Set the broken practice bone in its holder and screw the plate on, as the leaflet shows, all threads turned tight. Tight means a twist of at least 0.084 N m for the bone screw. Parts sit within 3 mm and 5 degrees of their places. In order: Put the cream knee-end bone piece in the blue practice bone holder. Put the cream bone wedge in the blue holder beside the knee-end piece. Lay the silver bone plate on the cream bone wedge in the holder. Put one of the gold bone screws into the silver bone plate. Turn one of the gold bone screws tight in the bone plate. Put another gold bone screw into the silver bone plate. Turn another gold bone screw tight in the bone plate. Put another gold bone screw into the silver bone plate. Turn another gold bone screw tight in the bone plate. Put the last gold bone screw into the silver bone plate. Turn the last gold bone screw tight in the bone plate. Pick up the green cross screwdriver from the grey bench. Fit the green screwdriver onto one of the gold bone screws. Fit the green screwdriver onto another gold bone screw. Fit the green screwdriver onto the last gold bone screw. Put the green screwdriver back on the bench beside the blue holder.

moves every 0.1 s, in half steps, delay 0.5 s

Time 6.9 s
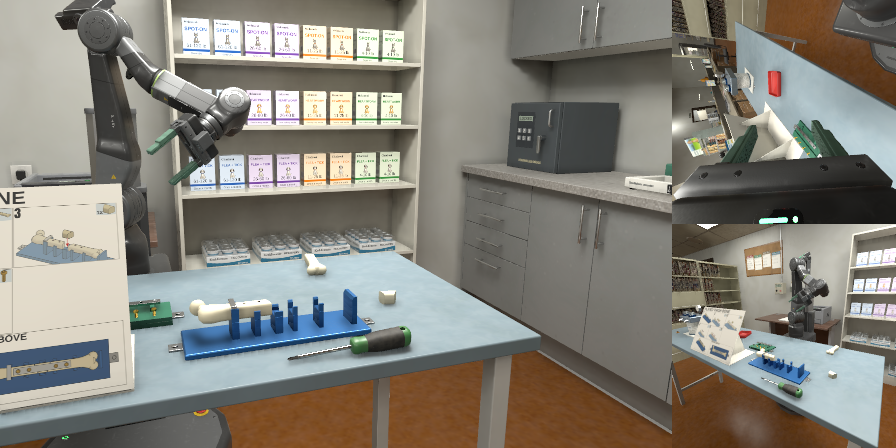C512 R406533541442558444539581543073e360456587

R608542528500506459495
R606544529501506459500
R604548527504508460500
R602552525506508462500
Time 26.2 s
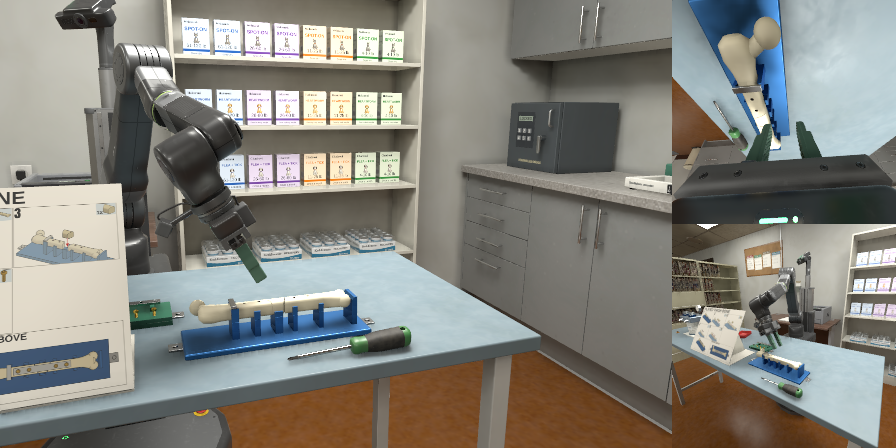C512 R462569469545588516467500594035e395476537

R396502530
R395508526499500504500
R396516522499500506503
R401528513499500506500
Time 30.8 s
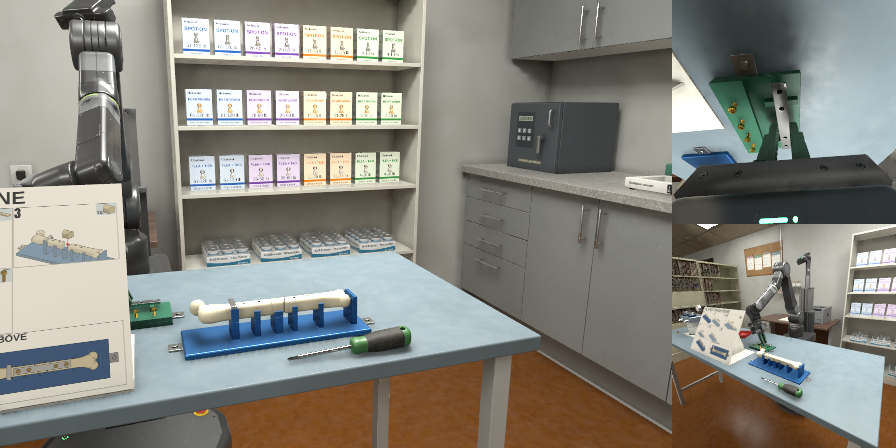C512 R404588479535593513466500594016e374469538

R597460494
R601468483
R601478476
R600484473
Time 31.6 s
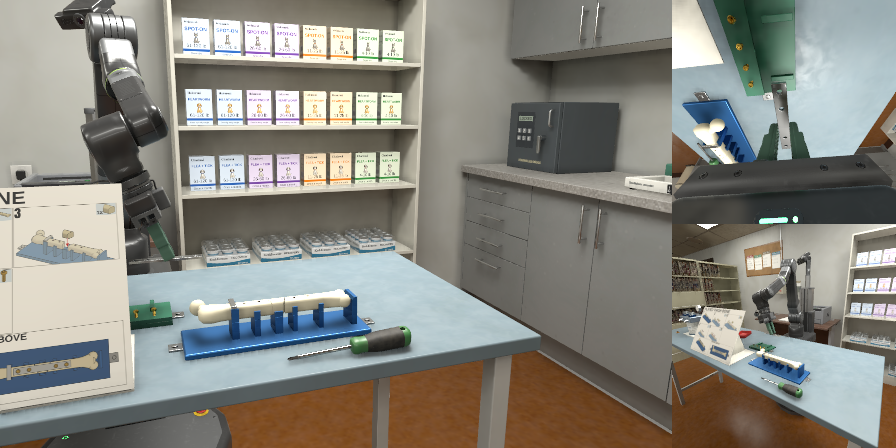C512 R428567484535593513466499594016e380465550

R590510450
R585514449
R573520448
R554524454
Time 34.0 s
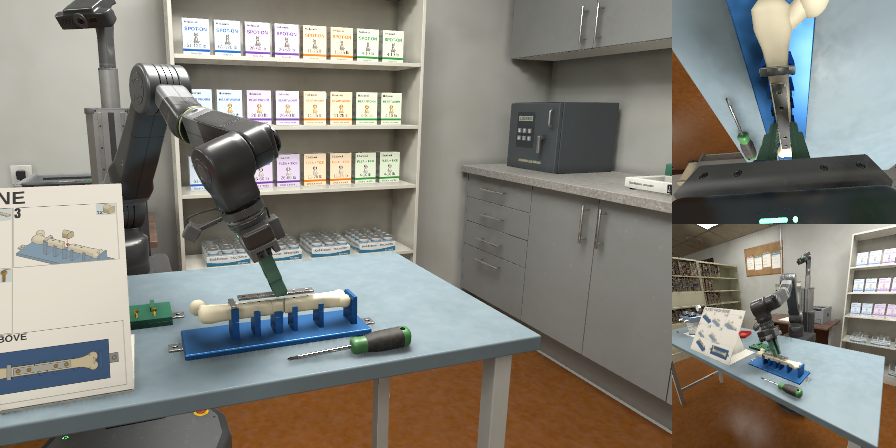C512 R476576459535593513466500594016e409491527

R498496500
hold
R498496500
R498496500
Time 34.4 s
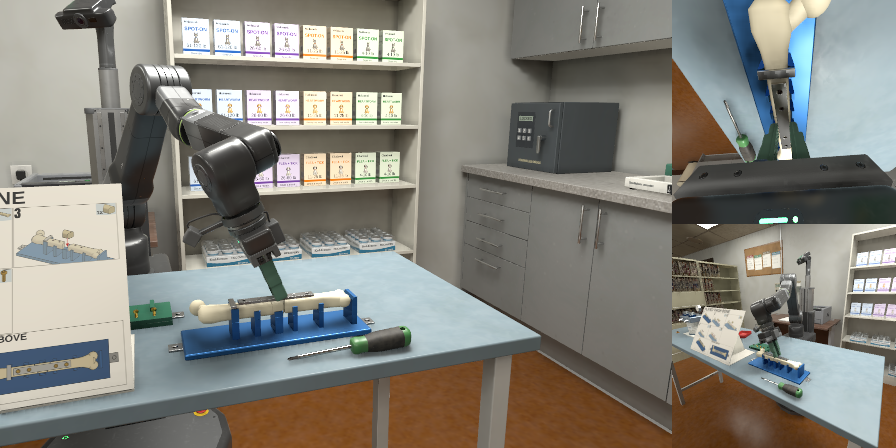C512 R476577459535593513466500594016e410491527

R498498500
R498500500
R498500500
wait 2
R498498502500502500511
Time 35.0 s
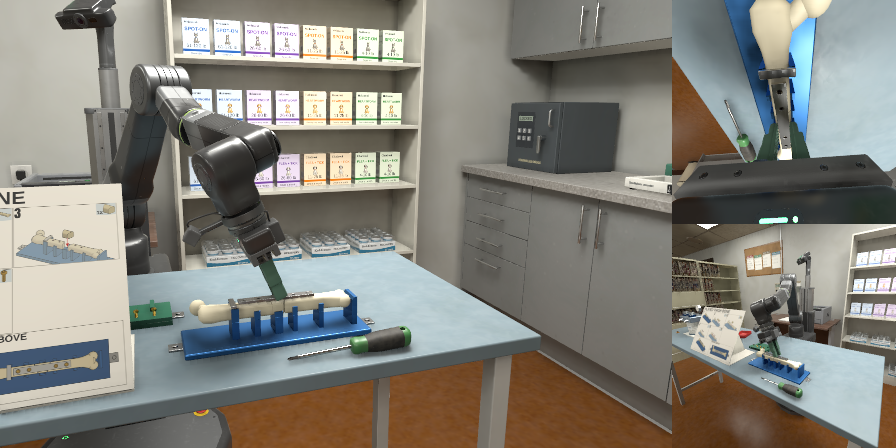C512 R476577459535593513466500594016e410491527

hold
hold
hold
hold
hold
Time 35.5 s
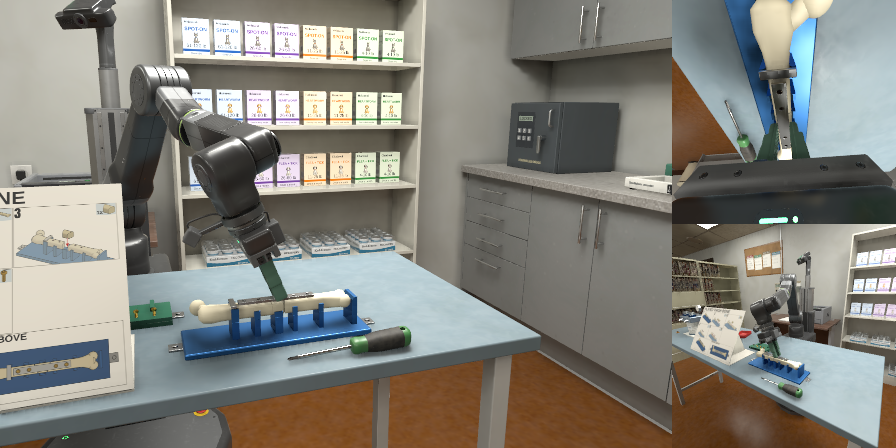C512 R476577459535593513466500594016e410491527

R495490503500498500500
R490476510498498500500
R474466524497498505500
R452466543496494509500
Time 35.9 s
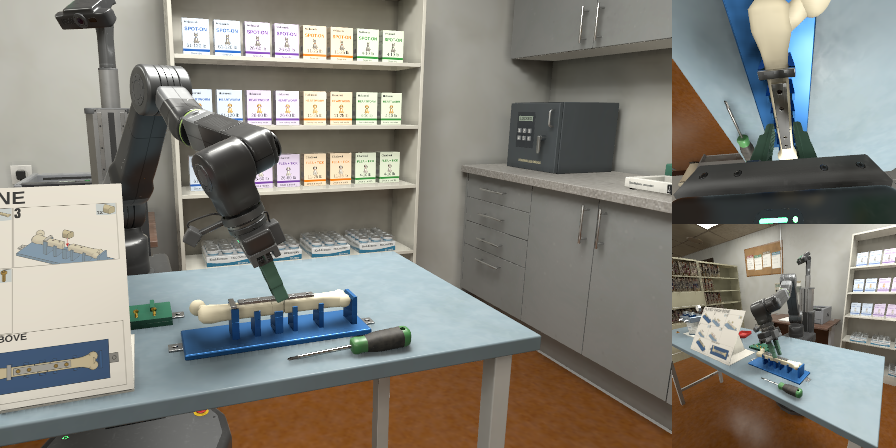C512 R477577459535593513467500594027e410491527

R430472554496492511497
R413478553495490513500
R404484549495490515500
R399492544495490515500
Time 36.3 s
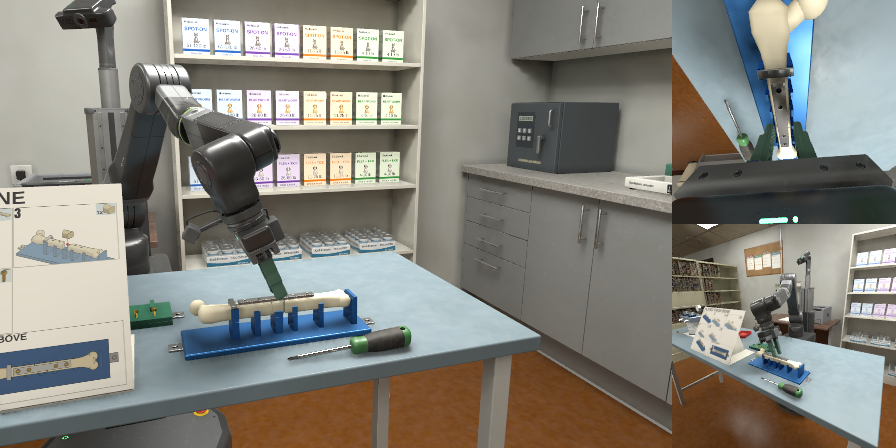C512 R475574460535593512466500594027e408487529

R395498537493492516500
R394504529493492516500
R394512521493490516496
R394522512493490514500
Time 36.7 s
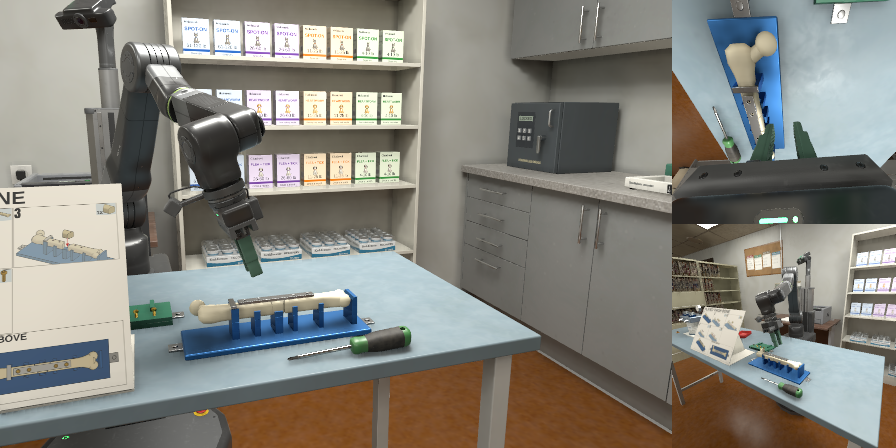C512 R459569471525596510460501592027e398475540

R405536498493490514500
R426550477493492514500
R455556462495492513500
R487550458494494511500
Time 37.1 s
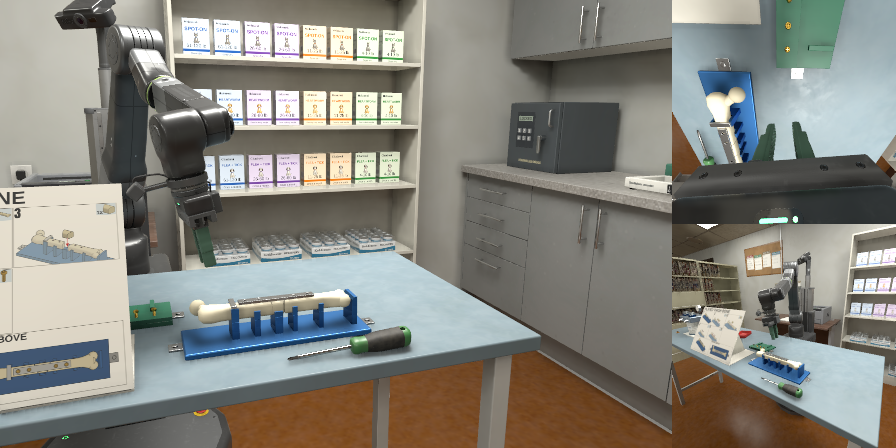C512 R437569478514599507454500589020e388468548

R505540468495496507500
R507532486
R502520498
R498508500
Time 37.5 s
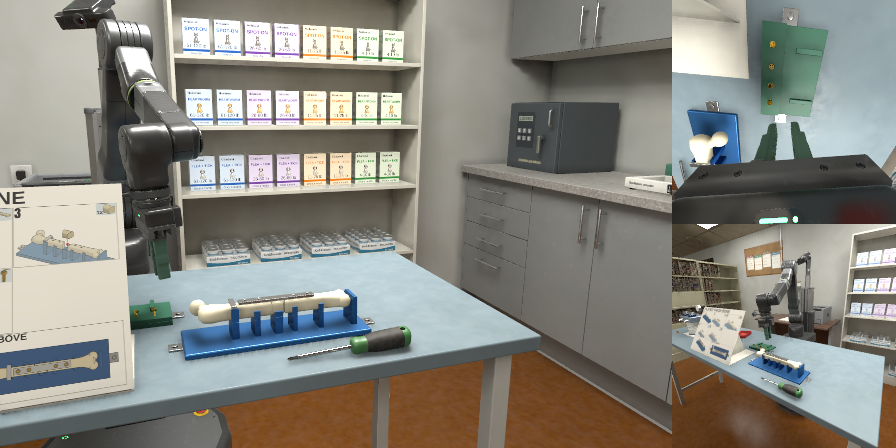C512 R418578475504600502448500586020e387469544

hold
hold
hold
hold
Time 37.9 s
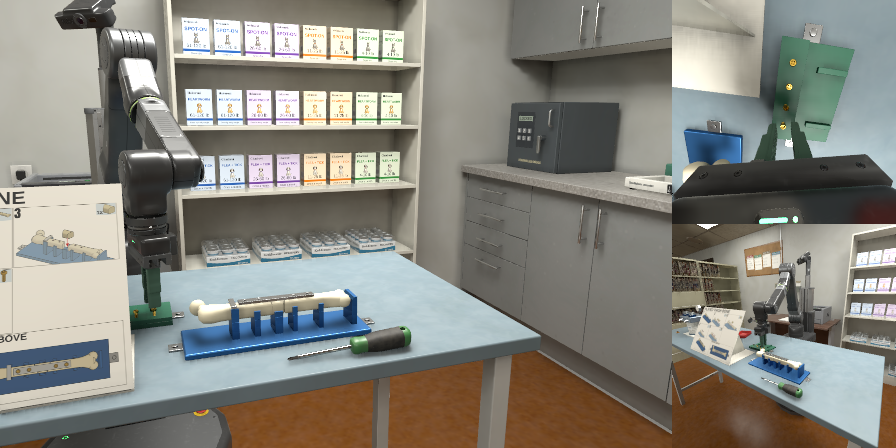C512 R419587470500600500446499584020e391473538

hold
hold
hold
R500500502500498500500
R503502503498498500481
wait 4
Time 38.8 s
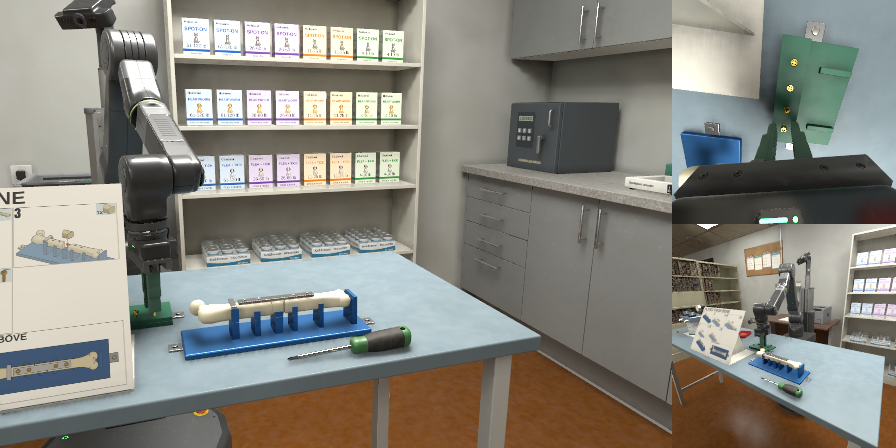C512 R419587470500600500446500584020e391473538

hold
R498496500500498500500
R495480505500494500500
R493462514498488502500
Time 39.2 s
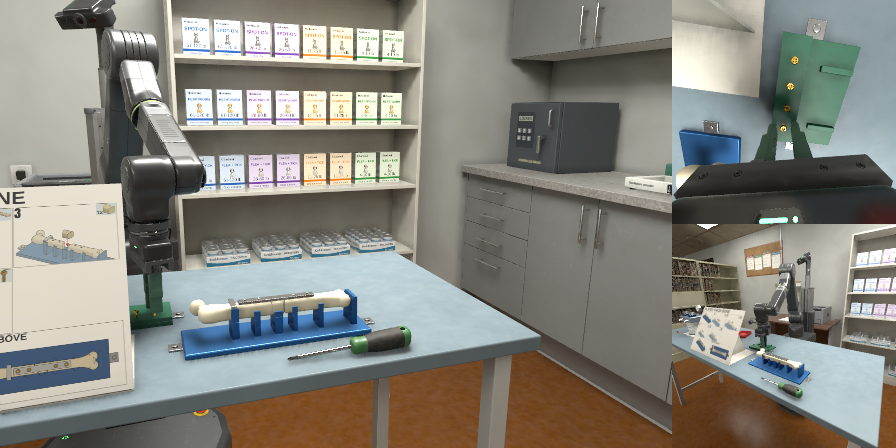C512 R419588470499600500445500584008e391473539

R490446529493474508500
R494438538490458510500
R519430533488448511500
R551430520488442511500
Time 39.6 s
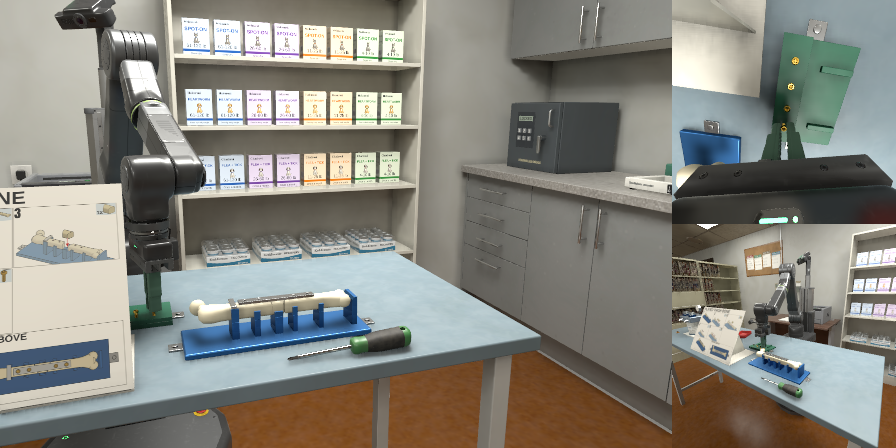C512 R419586470499600500443500582008e390472539

R578444502490440508500
R591460485493440504500
R596474471498438500500
R597484465502438500500
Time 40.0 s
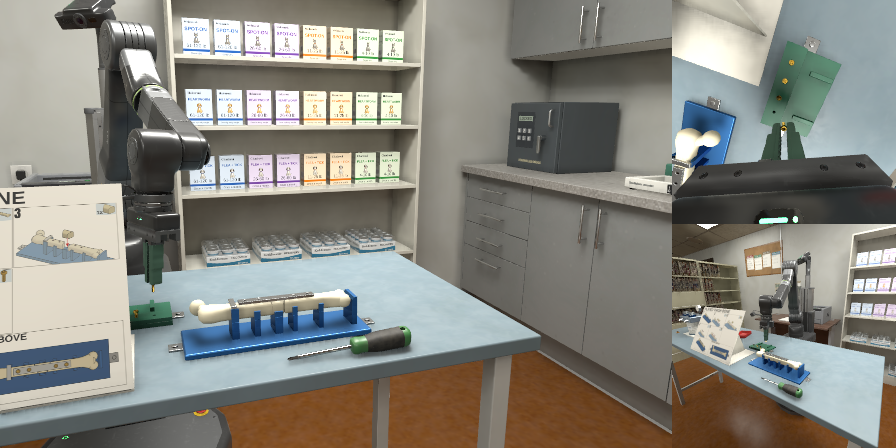C512 R419573476494599492422501563008e386466551

R596494459506440499500
R590500454510440500500
R582508452515442501500
R571514450515446501500
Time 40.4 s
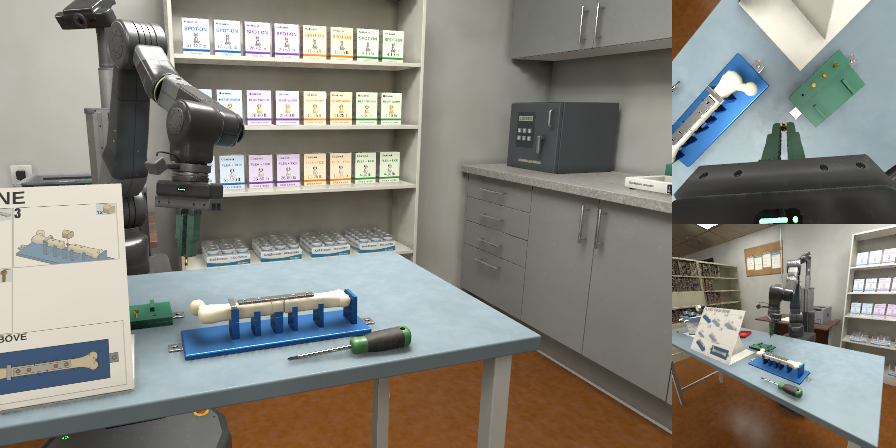C512 R436564475495599484404500527008e390466554

R554518454513454503500
R535518464511464504500
R516520480507480503500
R503522493
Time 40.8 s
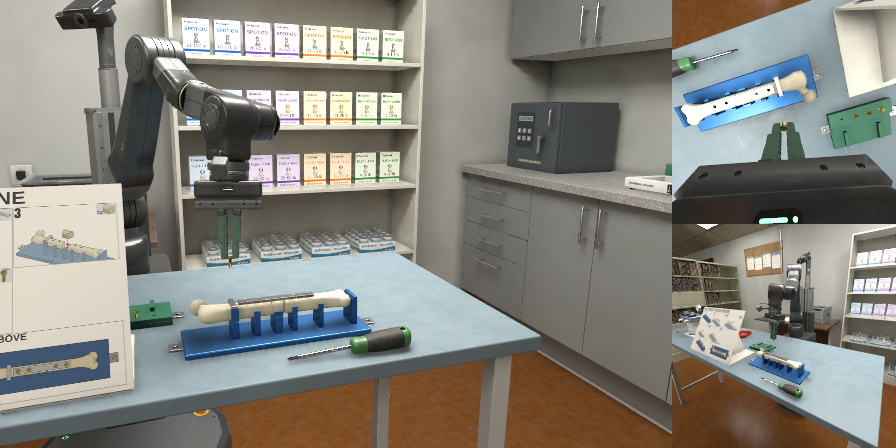C512 R457563465501599490402499481008e402475544

R498512500
R498502500500500498500
hold
hold
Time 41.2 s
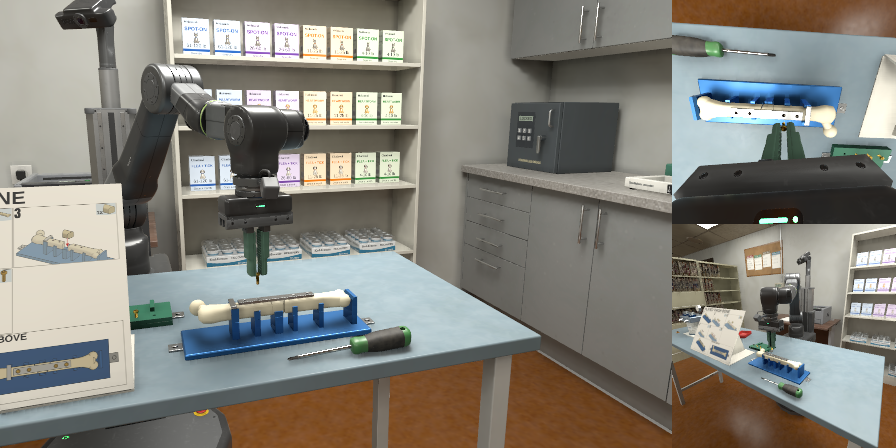C512 R468568456499600500413499451008e415492530

hold
hold
hold
R497504503
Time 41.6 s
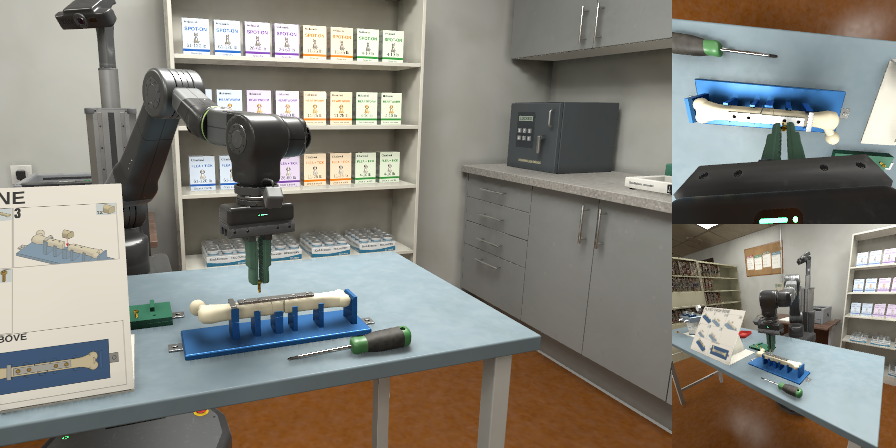C512 R468570456500600500413500451008e415493530

R495508503
R497510503
R498508500
R498508500
R496506501
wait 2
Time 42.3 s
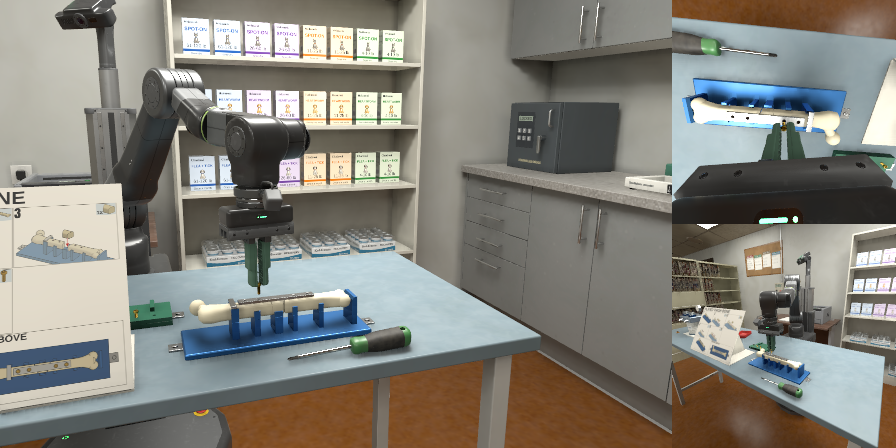C512 R468571456500600500413500451008e415492530

R498498502
hold
hold
R498502500
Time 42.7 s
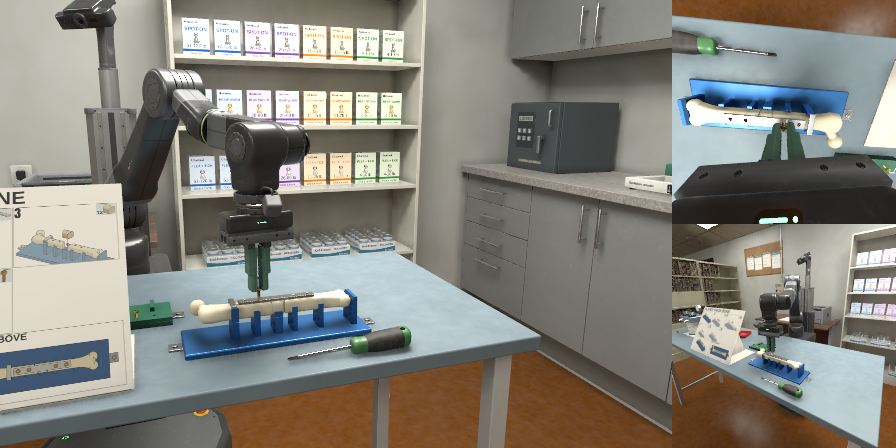C512 R468573456500600500413500451008e415493530

R498506500
hold
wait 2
R498502500
R498506500500508500500
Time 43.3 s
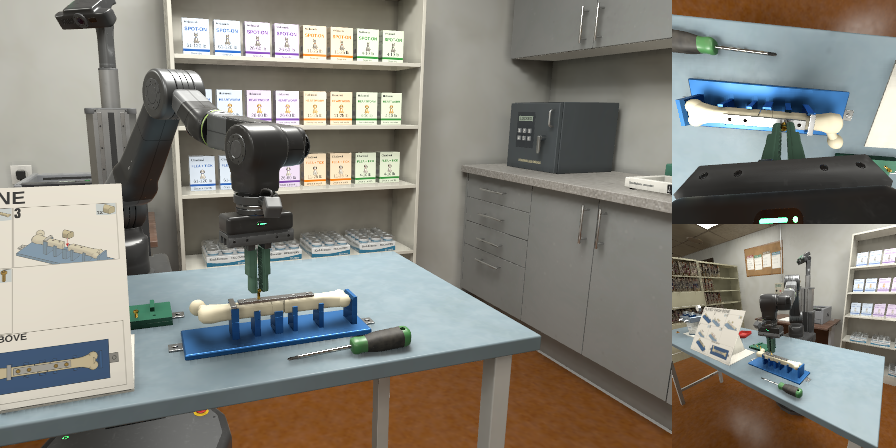C512 R468574456500600500413500451008e416493530

R498506500500546500500
R498502500500586500500
R498502500500604500500
R498502500500610500500
R498502500500610500500
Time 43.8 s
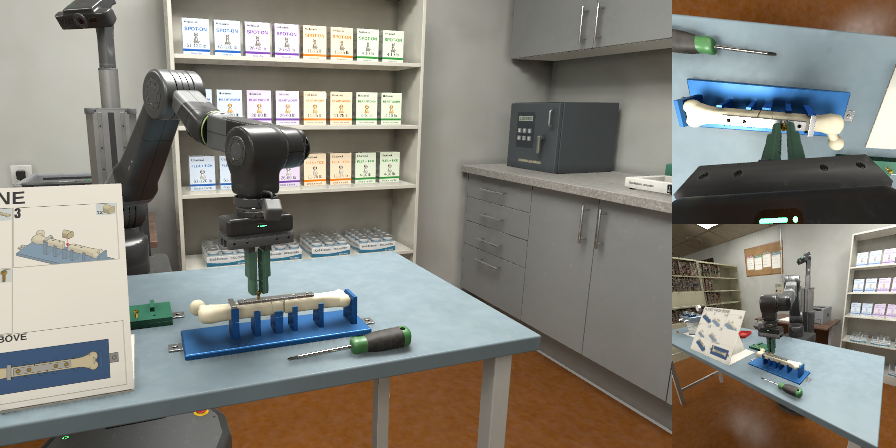C512 R468575456500600500413500451008e416493529

R498502500500610500500
R496502501500610500500
R496502501500610500500
R496502501500610500500
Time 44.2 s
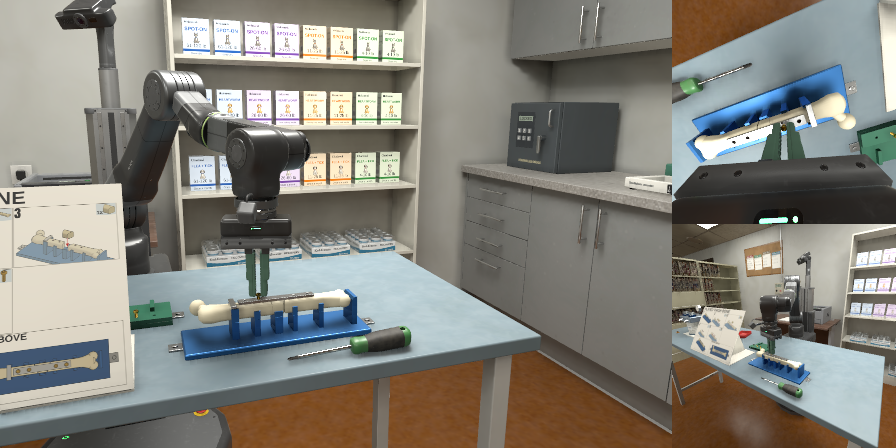C512 R468575456500600500401500513008e416494529

R496502501500610500500
R496502501500610500500
R496502501500610500500
R497502503500610500500
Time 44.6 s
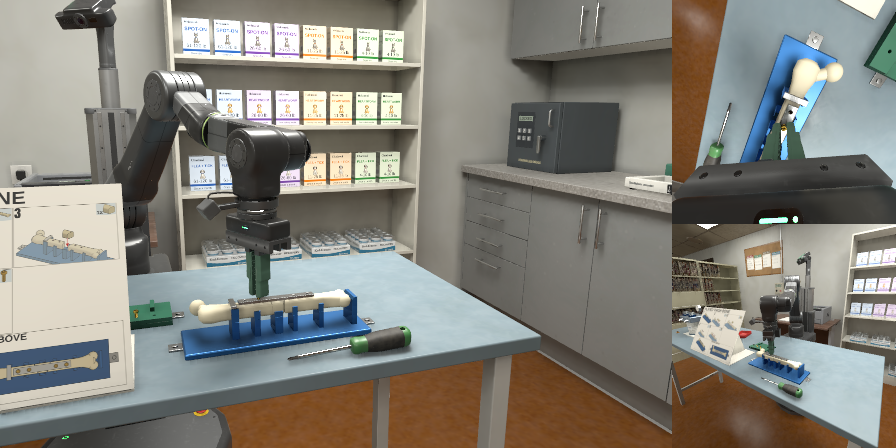C512 R468575456500600500442500582008e416494529

R497502503500610500500
R497502503500610500500
R497502503502608500500
R497502503502608500500
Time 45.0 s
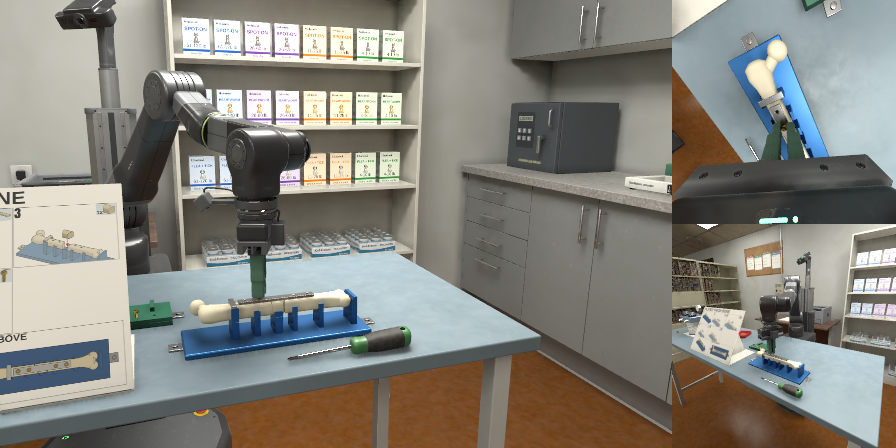C512 R468575456500600500521500598008e416494529

R497502503500610500500
R497502503500610500500
R497502505502610500500
R497502505502610500500
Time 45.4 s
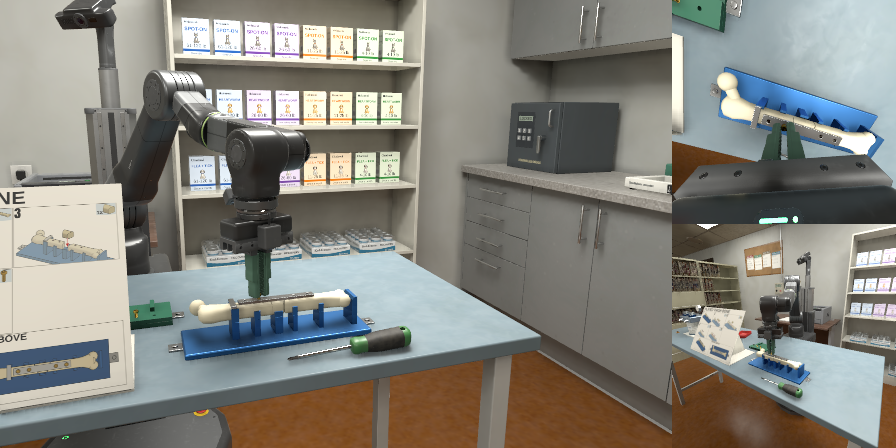C512 R468575455500600499581500559008e416494529

R499502504500610500500
R499502504500610500500
R498502502502610500500
R498502502502610500500
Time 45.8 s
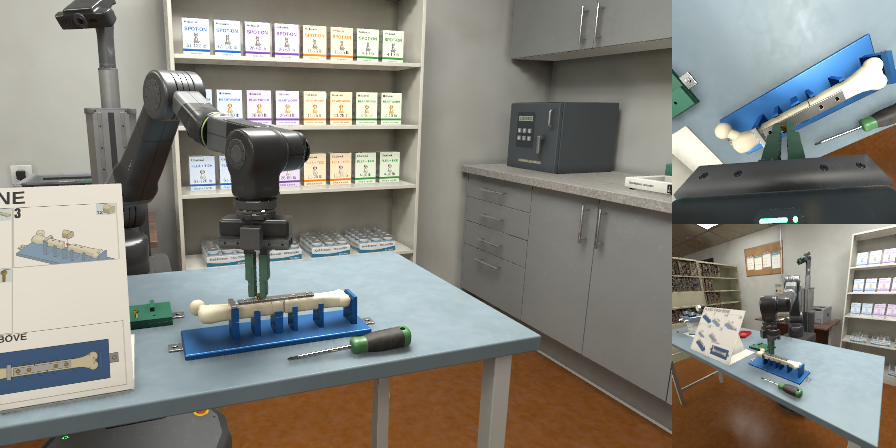C512 R468576455500600499596500471008e416494529

R498502502500610500500
R498502502500610500500
R500502502500602500510
R500502502500564500505
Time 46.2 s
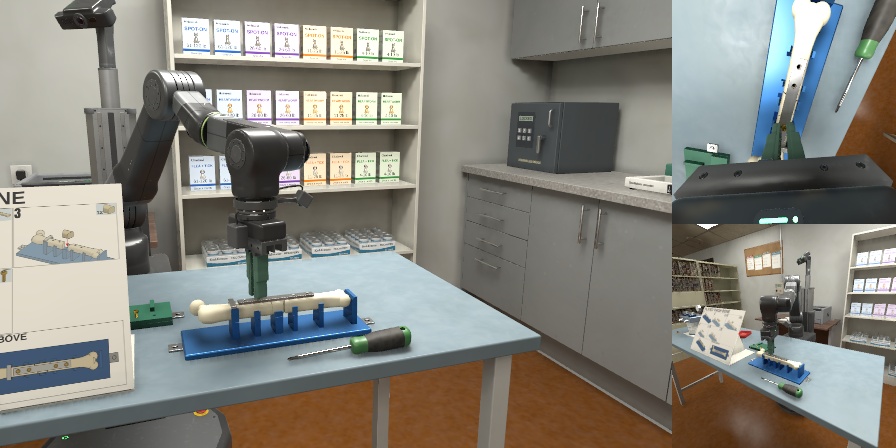C512 R468576455500600499552499415008e416493529

hold
hold
hold
hold
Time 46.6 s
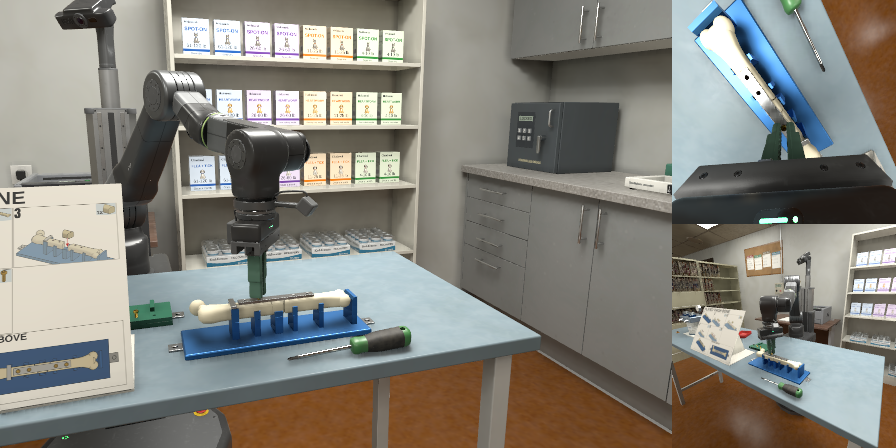C512 R468576456500600500464500407008e416494529

R496496501
hold
hold
hold
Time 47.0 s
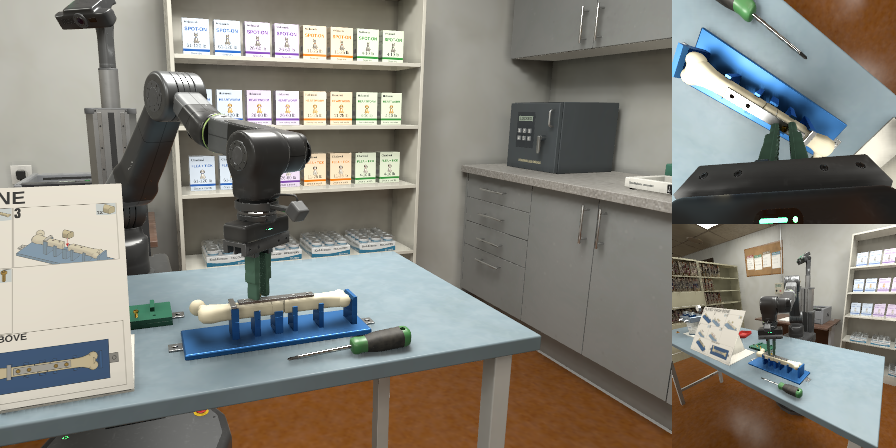C512 R468576456499600500447500415013e416494529

R498498502500458498500
R498498502500414500500
R498498500500398500500
R498498500500398500500
R496498501500398500500
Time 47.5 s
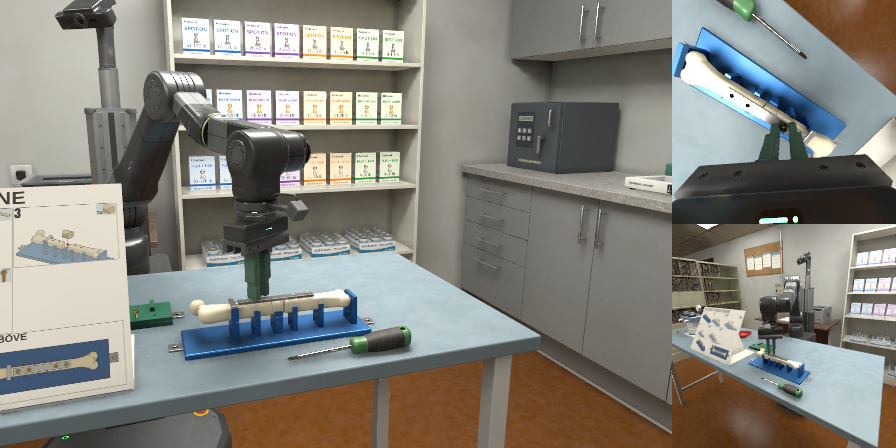C512 R468576456499600500447500415013e416494529

R498498502500396500500
R498498500500396500500
R498498500500398500500
R496498501500398500500
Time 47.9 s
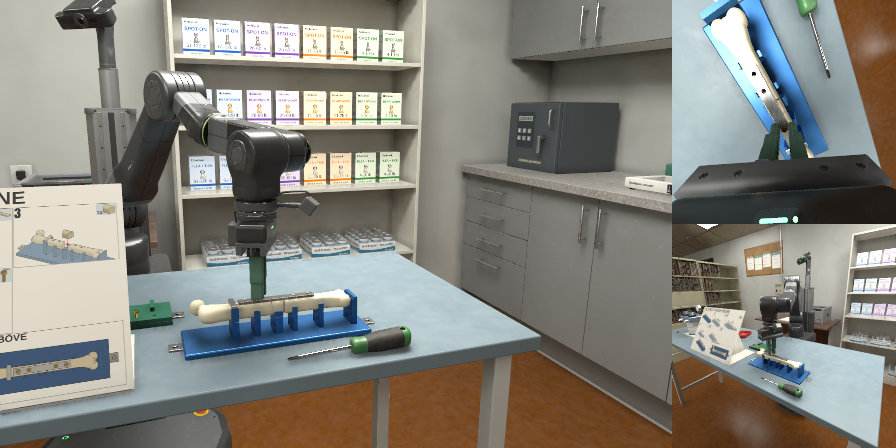C512 R468576456500600500505500400013e416494529

R497498503502396500500
R498496502502396500500
R498498500500398500500
R498498500500398500500
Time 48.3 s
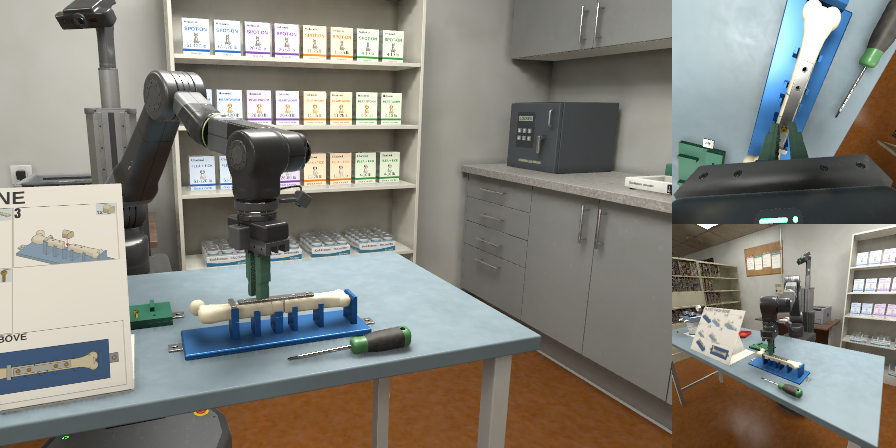C512 R468576456500600500580500440013e416494529

R498498500500398500500
R498498500500396500500
R497498503500396500500
R498498502500398500500
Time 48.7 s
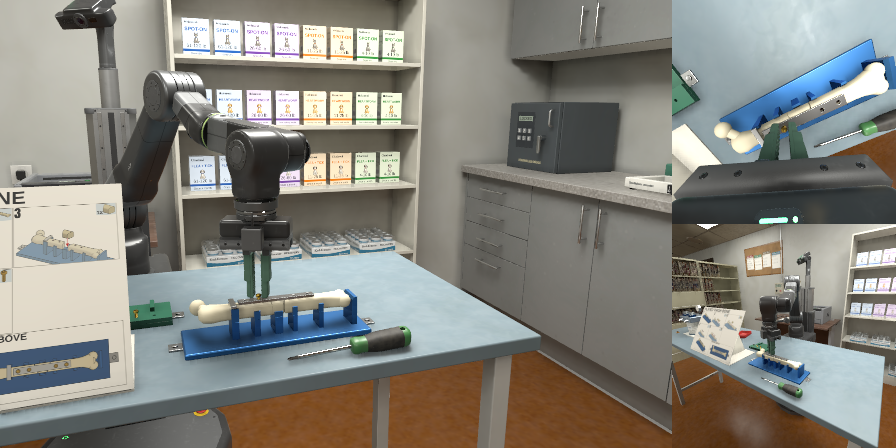C512 R468576456500600500600500505013e416494529

R498498500500398500500
R498498500500396500500
R496498501500396500500
R497498503500398498500
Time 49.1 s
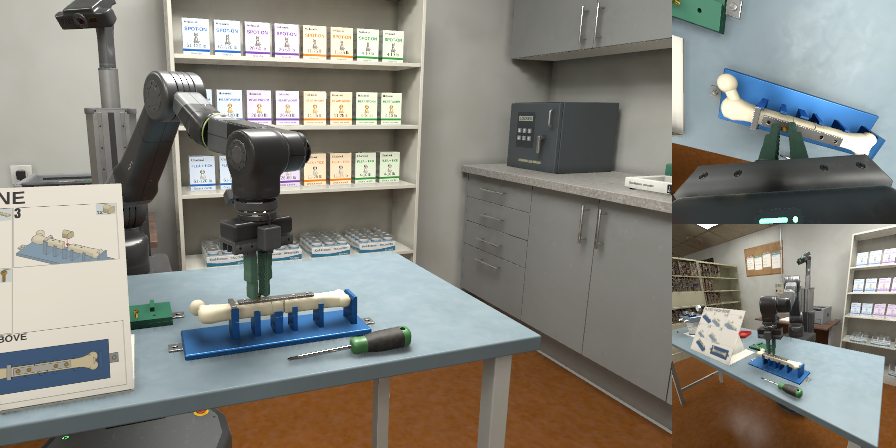C512 R468576456499600500560500580013e416494529

R498498502500398498500
R498496500500398500500
R498496500500396500500
R498498500500396500500
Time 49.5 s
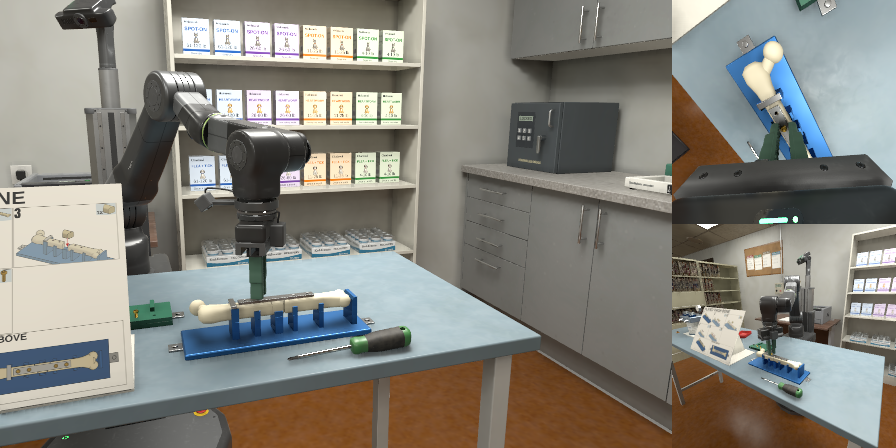C512 R468576456499600500496500600013e416494529

R498498500500398500500
R498498502500398500500
R497498503500398500500
R496498501500396500500
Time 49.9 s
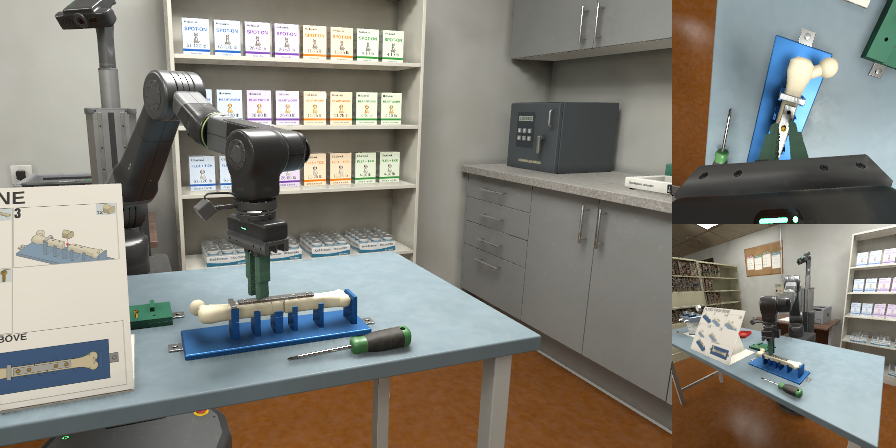C512 R468576456500600500421500561013e416494529

R498498500500404500500
R498498500500440498500
hold
R498498500500498500500
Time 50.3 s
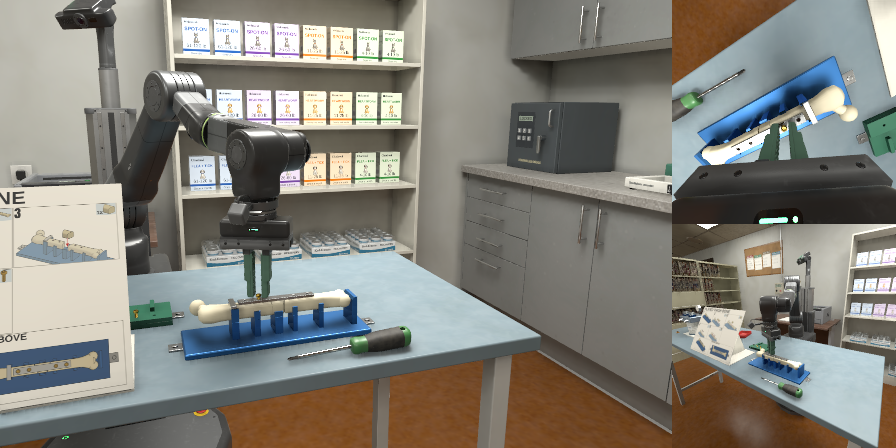C512 R468576456499600500401499488013e416494529

R498498502500500500488
hold
hold
hold
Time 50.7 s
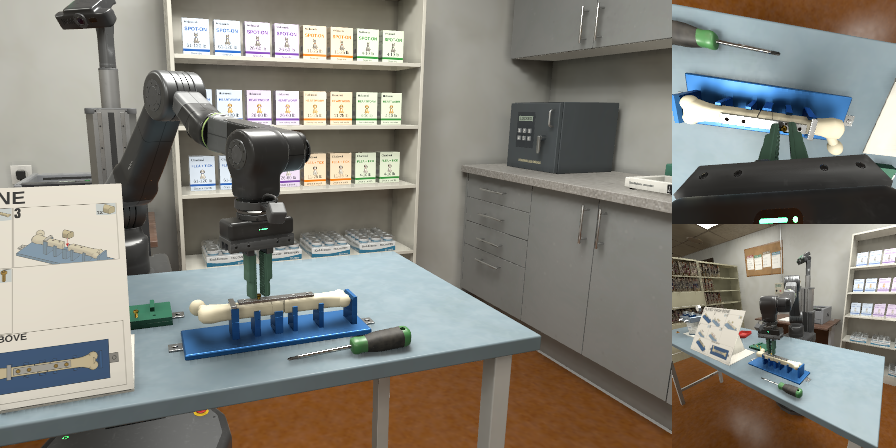C512 R468576456500600500417500444013e416494529

hold
hold
R498498500500544500500
R498498500500588500500
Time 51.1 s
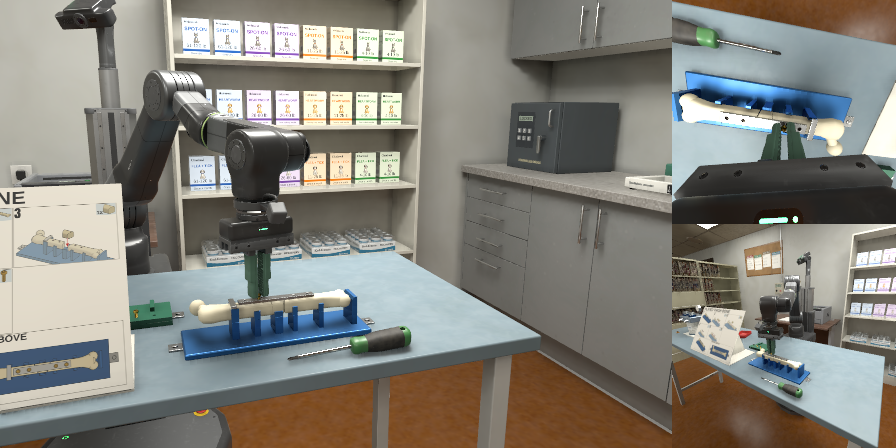C512 R468576456500600500417500444008e416494529

R498498500500602500500
R498498500500602500500
R498498500500602500500
R498498500500602500500
R498498500498604500500
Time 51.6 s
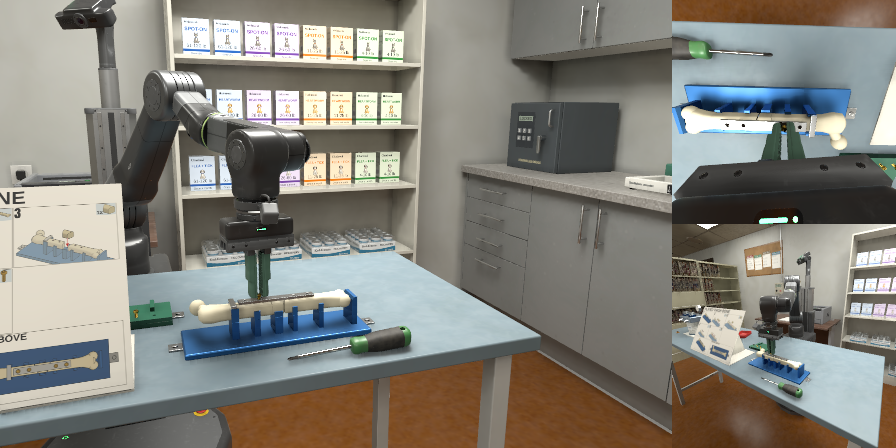C512 R468576456500600500403500474008e416494529

R496498501498604500500
R496498501500602500500
R496498501500602500500
R497498503500604500500
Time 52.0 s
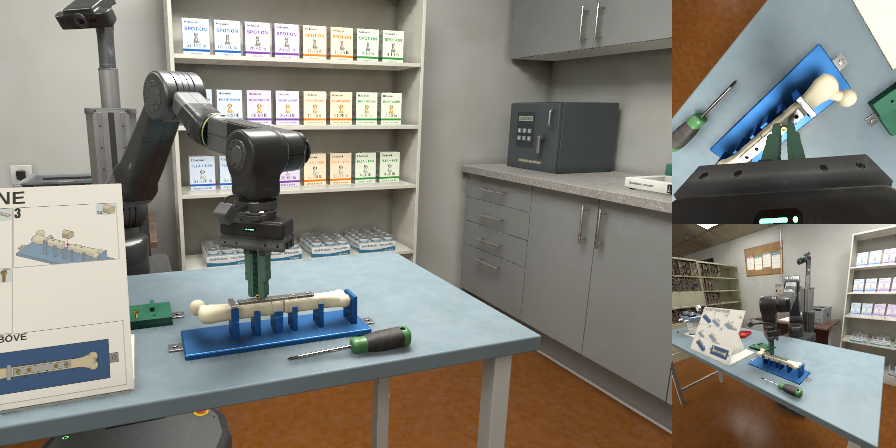C512 R468576456500600500413500549008e416494529

R497498503500604500500
R497498503500602500500
R497498503500602500500
R497498503502604500500
